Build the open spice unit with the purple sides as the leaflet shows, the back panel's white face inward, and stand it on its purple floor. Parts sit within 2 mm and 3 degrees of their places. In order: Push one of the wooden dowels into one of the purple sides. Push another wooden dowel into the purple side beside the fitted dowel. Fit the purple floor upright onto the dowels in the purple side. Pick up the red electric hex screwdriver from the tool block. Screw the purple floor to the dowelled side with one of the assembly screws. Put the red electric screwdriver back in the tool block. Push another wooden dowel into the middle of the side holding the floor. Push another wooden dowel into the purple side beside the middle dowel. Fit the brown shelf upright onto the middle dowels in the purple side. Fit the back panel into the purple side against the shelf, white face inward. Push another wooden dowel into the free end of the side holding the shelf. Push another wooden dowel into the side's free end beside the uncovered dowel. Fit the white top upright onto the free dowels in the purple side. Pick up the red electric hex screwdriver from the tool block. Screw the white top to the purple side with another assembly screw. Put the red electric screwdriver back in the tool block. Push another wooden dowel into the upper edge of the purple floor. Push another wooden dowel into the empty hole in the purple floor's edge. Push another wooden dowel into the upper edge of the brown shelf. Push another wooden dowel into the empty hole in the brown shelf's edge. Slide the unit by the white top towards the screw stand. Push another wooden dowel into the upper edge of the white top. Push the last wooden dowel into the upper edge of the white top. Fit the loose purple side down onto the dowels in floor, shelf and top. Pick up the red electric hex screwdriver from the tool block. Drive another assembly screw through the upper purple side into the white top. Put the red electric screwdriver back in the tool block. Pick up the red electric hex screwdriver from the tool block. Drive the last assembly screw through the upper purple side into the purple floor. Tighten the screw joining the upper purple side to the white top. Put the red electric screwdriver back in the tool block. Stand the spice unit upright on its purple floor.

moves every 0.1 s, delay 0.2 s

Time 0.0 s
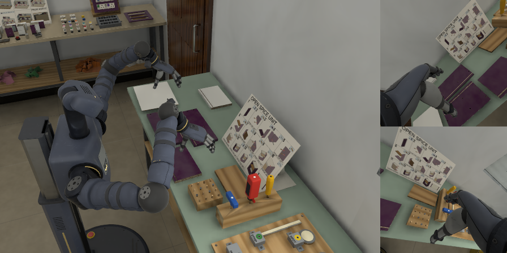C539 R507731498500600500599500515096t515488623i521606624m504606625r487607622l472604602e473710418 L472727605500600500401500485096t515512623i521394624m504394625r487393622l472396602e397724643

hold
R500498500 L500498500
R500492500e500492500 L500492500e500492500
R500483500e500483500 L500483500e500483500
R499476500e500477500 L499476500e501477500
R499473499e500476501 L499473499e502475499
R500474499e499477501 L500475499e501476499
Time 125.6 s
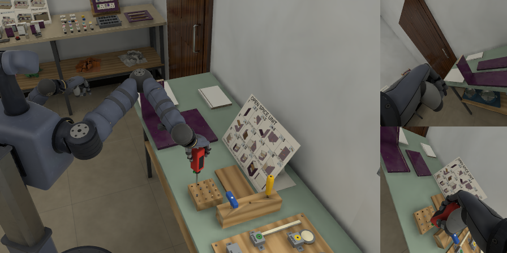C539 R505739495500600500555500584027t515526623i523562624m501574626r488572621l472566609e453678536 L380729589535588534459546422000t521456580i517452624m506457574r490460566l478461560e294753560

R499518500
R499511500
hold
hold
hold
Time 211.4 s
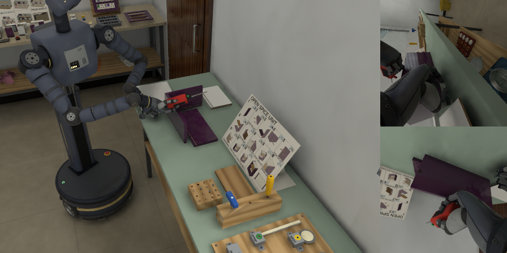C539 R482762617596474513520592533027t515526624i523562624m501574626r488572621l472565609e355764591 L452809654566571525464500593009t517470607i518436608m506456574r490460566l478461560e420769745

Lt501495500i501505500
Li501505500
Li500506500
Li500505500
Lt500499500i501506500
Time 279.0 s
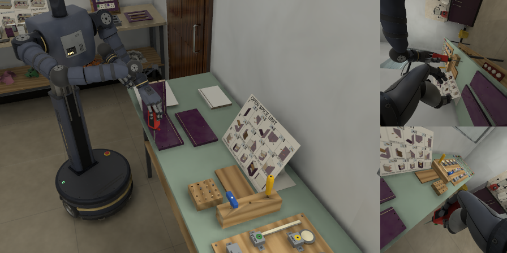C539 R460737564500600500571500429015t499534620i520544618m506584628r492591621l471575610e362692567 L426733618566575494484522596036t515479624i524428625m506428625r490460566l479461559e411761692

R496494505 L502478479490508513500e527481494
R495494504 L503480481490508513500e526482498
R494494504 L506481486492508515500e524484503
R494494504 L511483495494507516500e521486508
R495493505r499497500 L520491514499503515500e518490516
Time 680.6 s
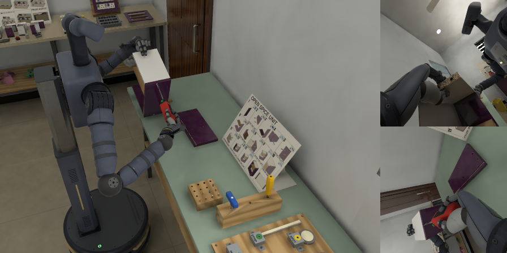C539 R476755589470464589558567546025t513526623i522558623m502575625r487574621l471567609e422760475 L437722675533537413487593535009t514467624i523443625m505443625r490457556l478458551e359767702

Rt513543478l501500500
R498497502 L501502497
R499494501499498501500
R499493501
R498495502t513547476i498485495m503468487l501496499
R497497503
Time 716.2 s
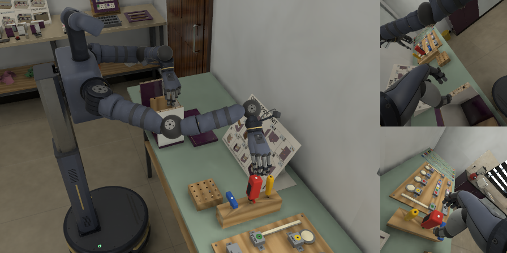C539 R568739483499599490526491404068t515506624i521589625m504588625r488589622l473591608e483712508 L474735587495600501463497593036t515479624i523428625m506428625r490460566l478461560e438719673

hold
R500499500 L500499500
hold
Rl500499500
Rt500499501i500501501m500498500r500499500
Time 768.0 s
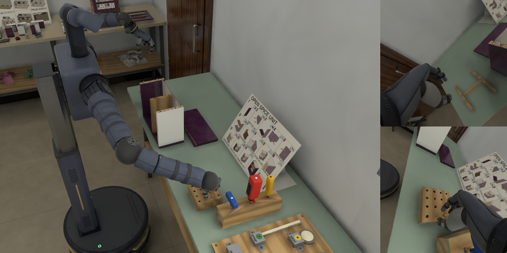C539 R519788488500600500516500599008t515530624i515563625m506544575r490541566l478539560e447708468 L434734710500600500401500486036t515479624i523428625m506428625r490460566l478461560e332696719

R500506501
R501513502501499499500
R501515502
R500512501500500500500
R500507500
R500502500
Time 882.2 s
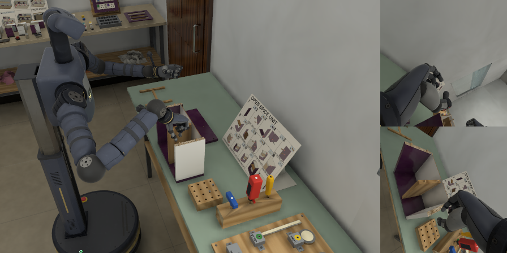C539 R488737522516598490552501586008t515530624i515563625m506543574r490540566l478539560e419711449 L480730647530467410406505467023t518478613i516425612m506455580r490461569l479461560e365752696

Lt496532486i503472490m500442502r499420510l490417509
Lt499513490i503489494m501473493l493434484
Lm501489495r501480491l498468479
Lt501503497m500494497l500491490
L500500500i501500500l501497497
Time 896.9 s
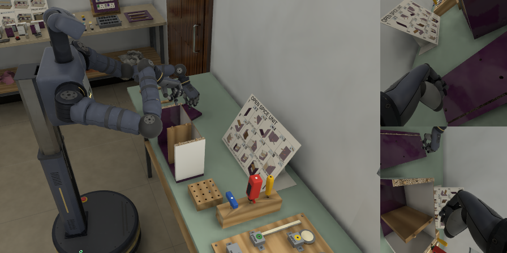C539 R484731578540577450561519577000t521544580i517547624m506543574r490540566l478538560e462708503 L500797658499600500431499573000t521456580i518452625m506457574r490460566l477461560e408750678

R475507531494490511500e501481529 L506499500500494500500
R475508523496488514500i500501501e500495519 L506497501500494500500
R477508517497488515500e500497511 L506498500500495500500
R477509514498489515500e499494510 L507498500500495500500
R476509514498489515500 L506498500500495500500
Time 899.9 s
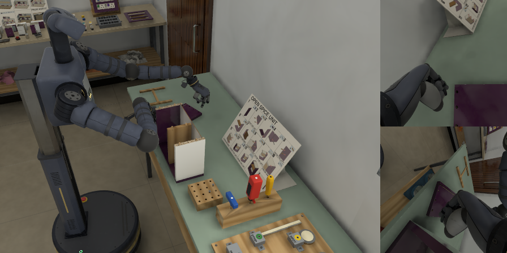C539 R458791605557582499471521593000t521544580i518546624m506543574r490540566l478538560e457732509 L518796661497600498404498529000t521456580i518452625m506457574r490460566l477461560e417746671

R501510501
hold
hold
hold
hold
R500500500
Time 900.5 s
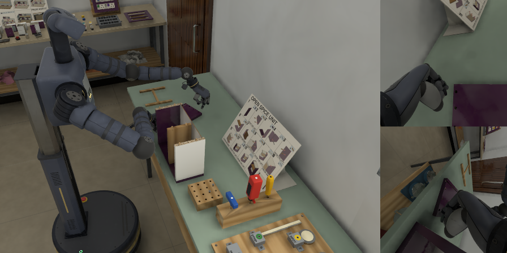C539 R459798604560580501472520594000t521544580i518546624m506543574r490540566l478538560e453738505 L518798661497600498404498528000t521456580i518452625m506457574r490460566l477461560e418746670

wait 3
R499506500 L499506500
R499512500 L499512500500499499500
R499515500 L499515500
R499515500 L500514500
R500512500 L500511500
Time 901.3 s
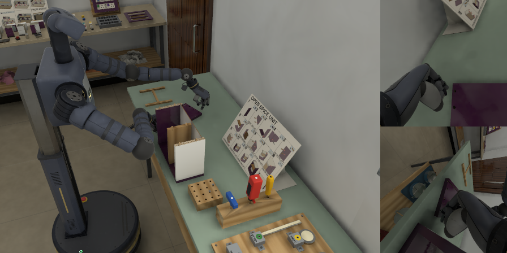C539 R459801604560580501472520594000t521544580i518546624m506543574r490540566l478538560e453740505 L518801661498600498404498528000t521456580i518452625m506457574r490460566l477461560e417747670

R500508500500500501500 L499507500
R502503501 L498503498
R503501503 L496501496
R505501504 L495501496
R506501505 L495501496
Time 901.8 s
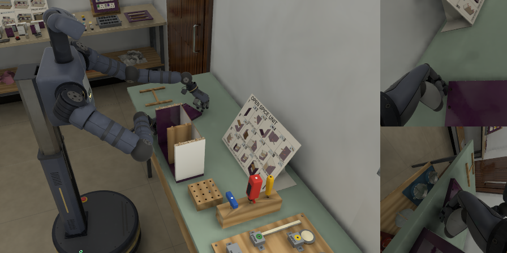C539 R459806605560580501472520594000t521544580i518545624m506543574r490540566l478538560e451742506 L517806661498600498404499527000t521456580i518452625m506457574r490460566l477461560e417748668

R506500505i499503501 L495501495
R507500504i498507502 L496501495i500502499
Li500505499
Ri498511504 L498502495i500505499
R504497502i498512504 L498500495
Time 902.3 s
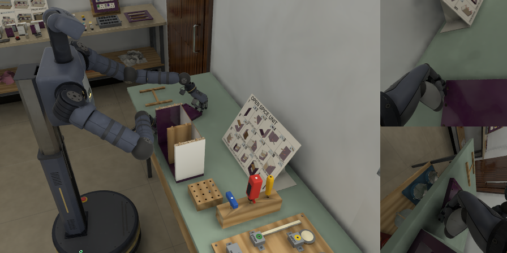C539 R460806607559581501472520594000t521543581i518541622m506543574r490540566l478538560e452742508 L515806660499600498404499527000t521456580i516446626m506457574r490460566l477461560e414750669

R504495502 L498498496i501508498
R504493503i497513504e504494502 L498496497i501510497
R503491503i497513504 L497494497i502512497
R502489503i497514504 L496492496i502513496
R502487504i497515504 L496491496
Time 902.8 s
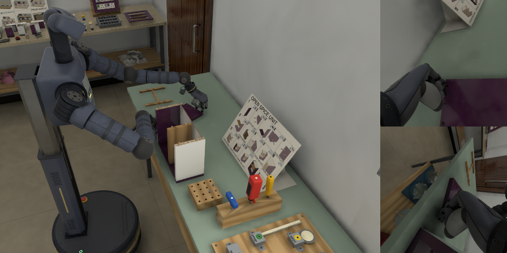C539 R461805607559581500472520594000t521543581i518542623m506543574r490540566l478538560e453741508 L515805660499600498404499527000t521456580i516443627m506457574r490460566l477461560e414750670

R502486504i497514504 L496489497i502514496
R502485505i497516504 L496488498i503516495
R502485506 L495488498i503517495
R501484506i497517504 L494487498i503517494
R501484506 L493487498i503518494
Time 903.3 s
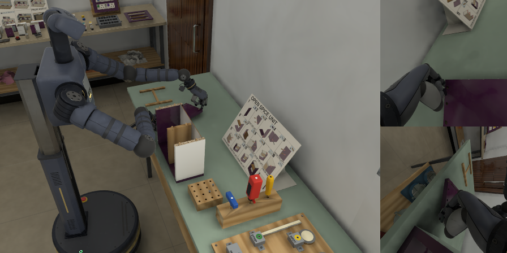C539 R460800607559581500472520594000t521543580i518543623m506543574r490540566l478538560e454739508 L515799661499600498404499526000t521456580i516444627m506457574r490460566l477461560e413749672

R501484507i496518505 L493488498i503519493
R501484508i496519505 L493489498i503518493
R501484509i496520505 L492489498
R501485509i496520506 L491490499
R500485509i496521506 L491490499
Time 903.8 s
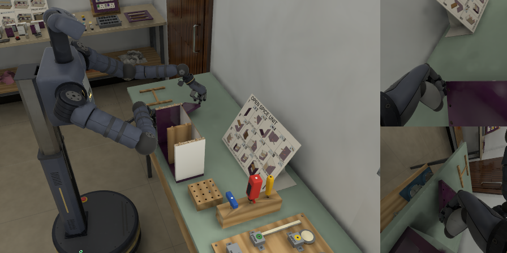C539 R457794609558581500472520594000t521544580i518541622m506543574r490540566l478538560e456736510 L513793663499600498404500526000t521456580i518452625m506457574r490460566l477461560e412748676

R499486509i496522506 L490490499
R499486510i495524507 L490490499
R499487510i495525507 L490491500
R499487511 L490491500
R499488511i495525506 L489492500
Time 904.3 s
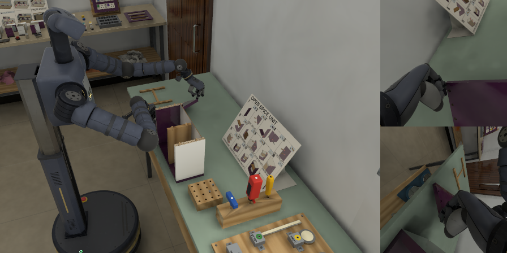C539 R454788612558581500472520594000t521544580i518542622m506543574r490540566l478538560e457735514 L510787666499600499404500526000t521456580i518453624m506457574r490460566l477461560e409747679

R499488512i495525506 L489492500i502514494
R499488512i495526506 L489493501
R499489512i495527506 L488494501i502514494
R498490512i495527506 L488494501
R498490512i495525506e502495514 L488495501
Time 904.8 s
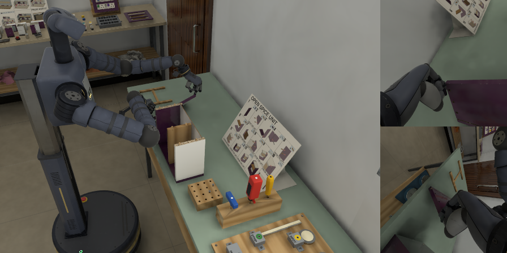C539 R451783616558581500471520594000t521544580i518545623m506543574r490540566l478538560e458734519 L506782670499600498404500526000t521456580i517451625m506457574r490460566l477461560e406747683

R499490513i495527505 L487496501
R499491514i495523505 L486497501i501515493
R499491514i495523505 L487497501
R499491514i496520504 L487497501
R498492514 L486498501
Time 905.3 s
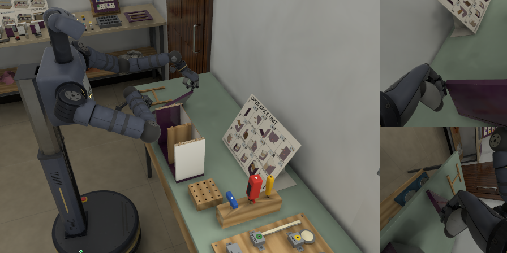C539 R446780620558581500471520594000t521544580i518546624m506543574r490540566l478538560e458733525 L502779675499600498403500526000t521456580i519451625m506457574r490460566l477461560e402746687

R498493514 L486499501i501513494
R498494513i495524506 L486500502
R498495513 L487499503
R498496513i495520506 L487500502i503512494
R499496513i495520506 L487501502i502512495
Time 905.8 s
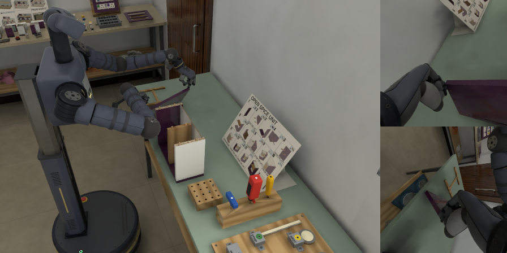C539 R441778625558581500471520594000t521544580i518544622m506543574r490540566l478538560e457734532 L497777679499600498403500526000t521456580i517453624m506457574r490460566l477461560e397745691

R500497512i495522506 L488502500i502511495
R501497510i495520506 L490502499i502511495
Ri496520506 L492502495i496509496
Ri496519506 Li496507496
Ri496516505 Li500511495
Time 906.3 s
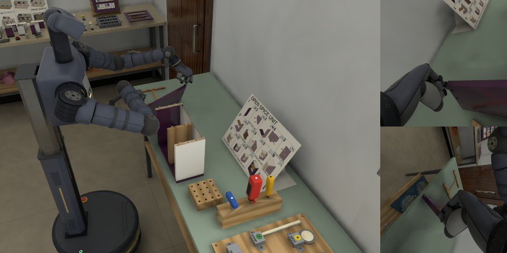C539 R437778630558581501471520594000t521544580i519540620m506543574r490540566l478538560e456735538 L493777684500600499403500526000t521456580i523456624m506457574r490460566l477461560e393745693

Ri496517505 Li501512495
hold
Ri496515505 Li502514494
R505498503i497511504 L496501495i502516494
R503499505498501496500i497513504 L494502498497501499500i503518493
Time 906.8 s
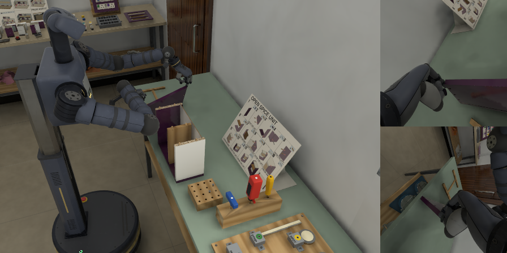C539 R437777630559581501471520594000t521544580i518544622m506543574r490540566l478538560e456735538 L492777684499600498404499526000t521456580i516445626m506457574r490460566l477461560e393745693

R500499508496500494500i497512504 L492502501494501497500e487501506
R497498510495500494500i497511504 L490502503493502496500i504519493
R497498510495500494500e493501521 L489502504494501495500i504519493
R498499510495501493500i497510504e491505520 L490502502494501495500i503519492
R500498509495501493500i497511505e491505519 L490502500493501496500i500518492
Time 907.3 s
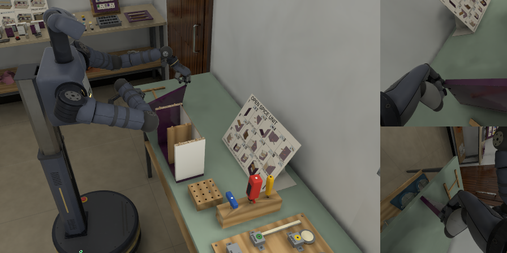C539 R436777632562578498472525593000t521544580i518542621m506543574r490540566l478538560e455734544 L491777685503600494404504526000t521456580i516446626m506457574r490460566l477461560e389745695

R499499509494500494500i497510505e490504520 L490503501493501496500i505518492
R498498510494500494500e490503519 L490503503493501496500i504516493
R498498510495500493500e489503519 L490503503494501496500i505517493
R498499509495500493500i498511504e490503517 L490503502494501496500
R501499506i497511504e494502510 L493503499496501497500
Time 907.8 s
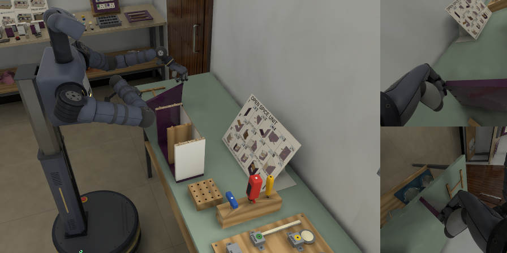C539 R432777635570570488476539589000t521544580i519536619m506543574r490540566l478538560e449737554 L487777689514597482405518525000t521456580i517452624m506457574r490460566l477461560e381748697

R504498504i497513505
Ri496518508 Li503512495
Li503511495
Ri496519509
Ri496520508 Li503510495
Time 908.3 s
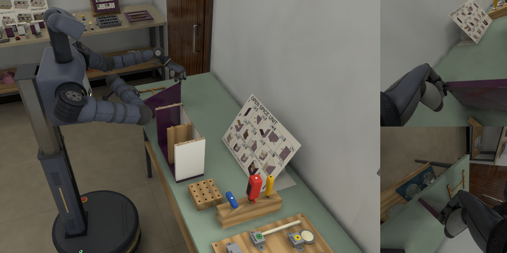C539 R431778637574565485478544587000t521544580i520534617m506543574r490540566l478538560e446738559 L486777690519596478406524524000t521457580i518456623m506457574r490460566l477461560e378749697

Li503512495
R506499503i497515505e499503499 Li503512494
R506501503i496518505e497506498
R506502502i496520506e498505498 L497503494
R506503502i496522506
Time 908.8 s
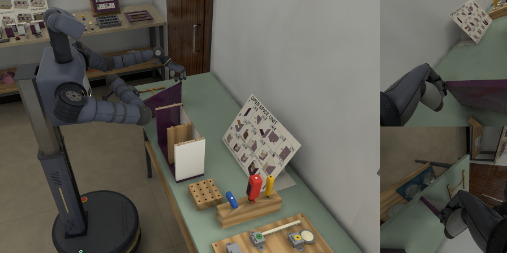C539 R431778637574566485478544587000t521543581i519538621m506543574r490540566l478538560e446739559 L486777691519596478406524524000t521456580i517452625m506457574r490460566l477461560e378749697

Ri495523506
R505502501i495524507 L497503493
R504501500i495525507 L499503495
R502500498i495525506 L501503497
R500500497i495525506 L502503499
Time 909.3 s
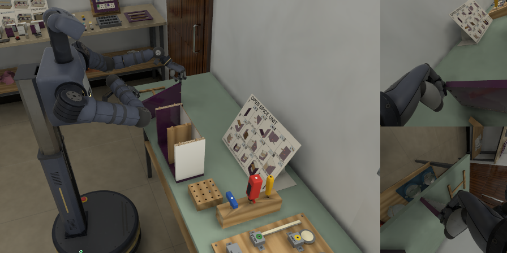C539 R430779637574565485478544587000t521542581i519539621m506543574r490540566l478538560e445740559 L486777691519596478406524524000t521456580i517454624m506457574r490460566l477461560e378749697

R499500496i495524505 L504502501
R498499496 L505500503i502509496
R497497496i496517503 L505498504i502507496
R498490497i497515501 L503491503i501505497
R499482498i498507500 L501482501i500501499
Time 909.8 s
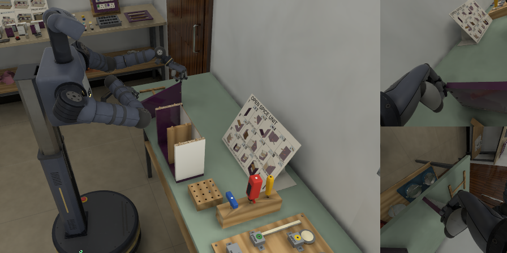C539 R429778635574565485478544587000t521544580i516555626m506543574r490540566l478538560e445741558 L488777692518596477406524525000t521458581i518459622m506457574r490460566l477461560e381748696

R499474500i499501500 L500473500i499497501
R499470500i500494499 L500470500
R500480500i502488498 L500480500i499495502
Ri502488497 L500492500i499496502
hold
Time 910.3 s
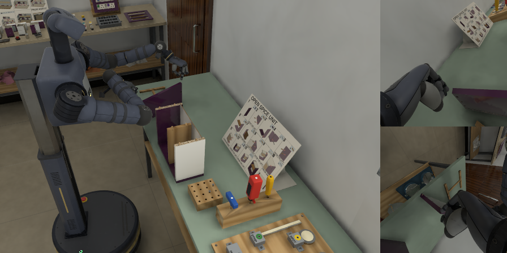C539 R428769634574565486478544587000t521544580i515562628m506543574r490540566l478538560e446737559 L488769693518596477406524525000t521457581i518459622m506457574r490460566l477461560e382745698

Ri501496499 Li499497501
Ri500498499
Ri500499500
hold
Ri500499500
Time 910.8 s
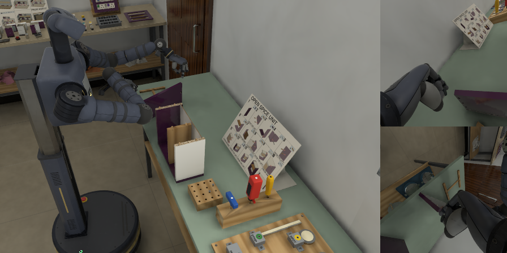C539 R429766634574565486478544587000t521544580i517548625m506543574r490540566l478538560e446737560 L488765693518596477406524525000t521456580i517453624m506457574r490460566l477461560e383744699

R500499500i500499500 L500500499
R500496499e500495500 L500497499e500496500
R500490499e500489500 L500491500e500489500
R500484499e500483500 L499483500e500483500
R499478500e500479501 L499477499e500479501
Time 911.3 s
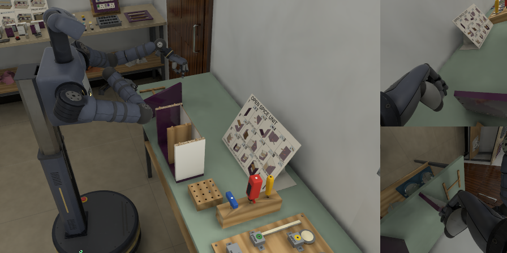C539 R429765634574565486478544587000t521544580i517547624m506543574r490540566l478538560e446736560 L489765693518596477406524525000t521456580i517452624m506457574r490460566l477461560e382744699

R499473500e500477502 L500473499e501476501
R500473500e500477501 L500473500e502476501
R500478500e500478500 L500477500e501478500
R500479500e500478500 L500478500e501478500
R500479499e500478500 L500479499e500478500
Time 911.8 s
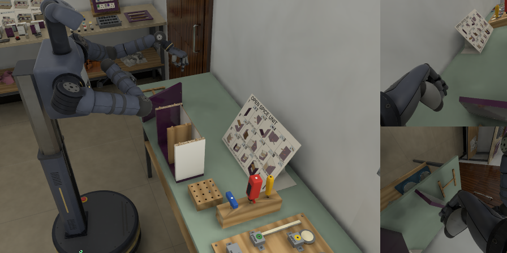C539 R428755634574565486478544587000t521544580i517547624m506543574r490540566l478538560e447725560 L488754693518596477406524525000t521456580i517452624m506457574r490460566l477461560e383732699

R500478499e500478500 L500479499e500478500
R500479500e500479500 L500479500e500479500
R500479500e500479500 L500478500e501479500
R500479500e500479500 L500479500e500479500
R500481500e500480499 L500482499e500480499
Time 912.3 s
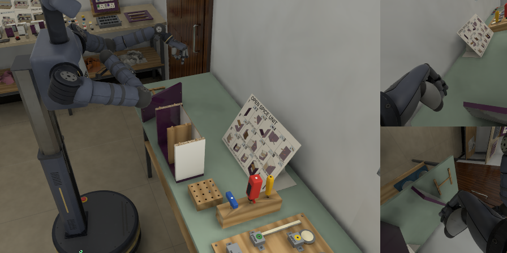C539 R429742634574565486478544587000t521544580i517547624m506543574r490540566l478538560e447713560 L488741693518596477406524525000t521456580i517452624m506457574r490460566l477461560e383721699

R500487500e499483498 L499487499e499482499
R500494499 L500493500
L500498500
hold
hold
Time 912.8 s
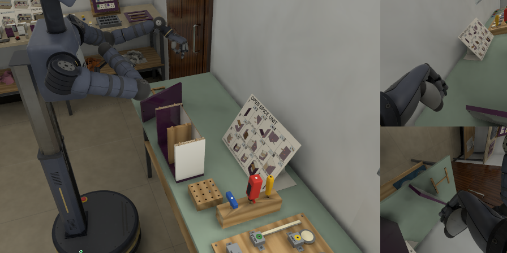C539 R428734634574565486478544587000t521544580i517547624m506543574r490540566l478538560e446704560 L488733693518596477406524525000t521456580i517452624m506457574r490460566l477461560e382711699

hold
hold
hold
B500500506
B500500519
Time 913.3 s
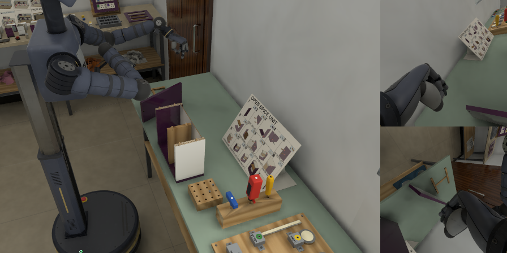C539 R429734634574565486478544587000t521544580i517547624m506543574r490540566l478538560e446704560 L488733693518596477406524525000t521456580i517452624m506457574r490460566l477461560e382712699

L499500501 B500500537
R498500502 B500500551
L497500503 B500500562
B500500568
R499499500 L498499501 B500500571
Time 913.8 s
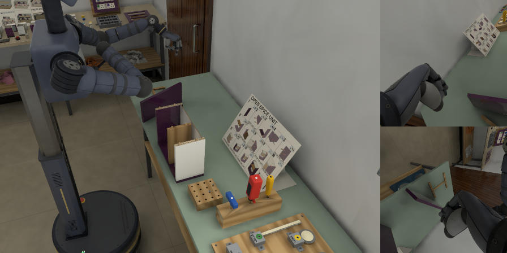C539 R423734641575565493470544585000t521544580i517547624m506543574r490540566l478538560e447704569 L477733705520596479404523516000t521456580i517452624m506457574r490460566l477461560e370711701

B500500569
B500500564
L501500498 B500500555
B500500542
R501500499 L502500499 B500500527
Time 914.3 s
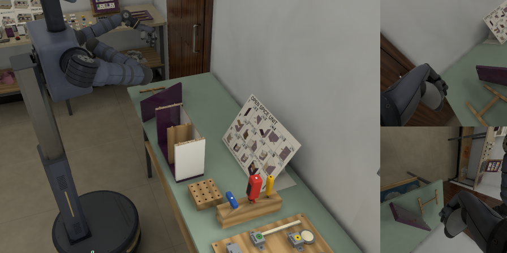C539 R403734656575565512450544574000t521544580i517547624m506543574r490540566l478538560e445704592 L439733732525596484403524491000t521456580i517452624m506457574r490460566l477461560e337711701

hold
R503500498 L504499498
hold
hold
L499500500
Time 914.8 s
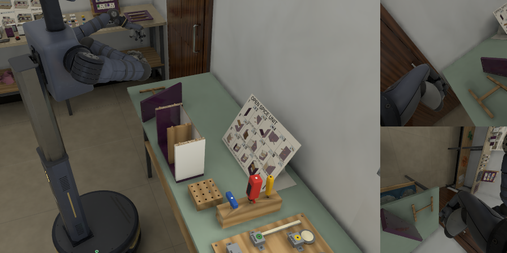C539 R395734660574565519443544570000t521544580i517547624m506543574r490540566l478538560e444704600 L425733739526596487405524482000t521456580i517452624m506457574r490460566l477461560e327712699

hold
hold
hold
hold
Rt500500502i499504501
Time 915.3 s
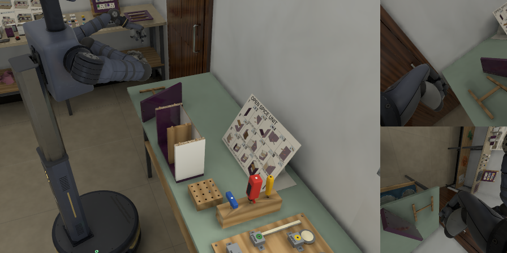C539 R396734660574565518444544570000t521544580i517547624m506543574r490540566l478538560e444704600 L425733739526596487404524483000t521456580i517452624m506457574r490460566l477461560e327712699

Rt499499517i498518504m499501511
Rt497482538i500533505m499511532
Rt495454541i505551501m499539547l501500500
Rt496449526i507543497m500559538
Rm501551519
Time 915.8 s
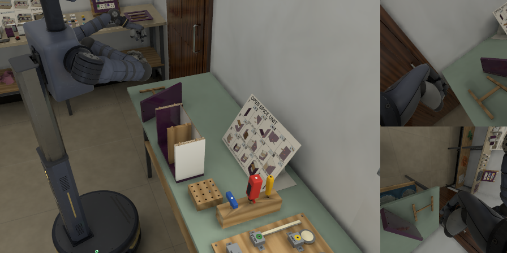C539 R396734660574565518444544570000t520542598i516561628m505544587r490540566l478538560e444704600 L426733738526596487404524483000t521456580i517452624m506457574r490460566l477461560e327712699

Rt499482498i503512497m501528503
Rt499493498m501510499
hold
R510504501499500504500t500511501i501491501m500492500
R529511502498501510500t500515501i500487501m500488500
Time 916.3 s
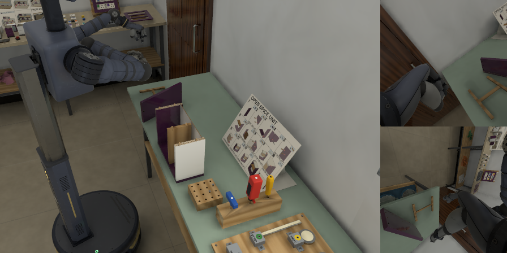C539 R396734660574565518444544570096t515489624i523604625m506605626r490540566l478538560e444704600 L426733738526596487404524483000t521456580i517452624m506457574r490460566l477461560e327712699

R544516502498502515500t500514501i500487500m500488500e538498467
R549517502497502517500t500511500i500490500m500488500e539496464
R548516503497502517500t500512500i500489500m500488500e531502463
R546518503497502517500t500512500i500488500m500488500
R545517504497502516500t500500499i500499500m500496500
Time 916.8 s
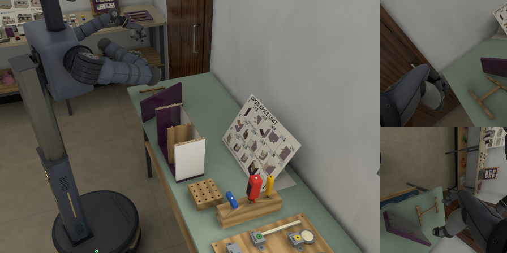C539 R411740661560578514438536570071t515505625i523590625m506592625r490540566l478538560e457704588 L426733738526596487404524483000t521456580i517452624m506457574r490460566l477461560e327712699

R546517504497502516500t500501500i500501500r500500499l500501499
R547518504497502517500t500501500i500496500m500497500
R548518503498502517500t500504500i500496500m500495500
R547518503498502516500t500504500i500496500m500495500
R546519503497502516500t500502500m500499500
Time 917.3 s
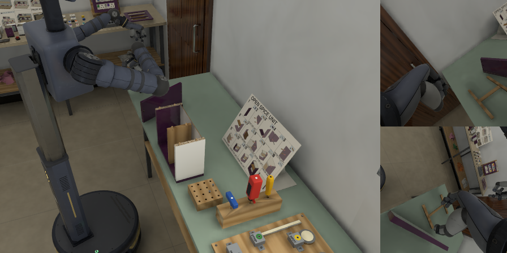C539 R435750663533594507431519570054t515513624i524582626m506582625r490540566l478539559e466707572 L425733738526596487404524483000t521456580i517452624m506457574r490460566l477461560e327712699

R543520504497501515500t500502500m500500499r500500499l501500499
R540520504498501514500t500501500i500498500m500499500r499500500l501500500
R529522502498501510500m500498500
R516524500499501505500t500501500m500499500r500500501
R505519500l500500501
